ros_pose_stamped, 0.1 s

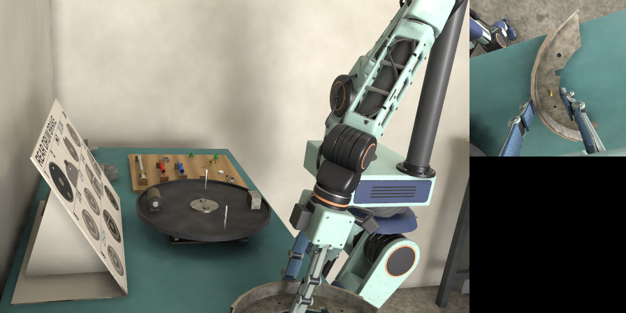R 308 383 29, 21 -1 -98, 2 100 0, 53. Base. Camera 631 1041 514, -26 -91 -32, -96 25 9
pose: {position: {x: 0.3078, y: 0.3826, z: 0.0285}, orientation: {x: 0.009, y: 0.994, z: -0.002, w: 0.106}}
gripper: {position: 0.0527}
base: {forward: 0.0000, left: 0.0000, turn_left: 0.000}

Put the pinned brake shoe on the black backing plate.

pose: {position: {x: 0.3088, y: 0.3809, z: 0.0336}, orientation: {x: -0.004, y: 0.994, z: 0.000, w: 0.106}}
gripper: {position: 0.0371}
base: {forward: -0.0001, left: -0.0001, turn_left: 0.000}
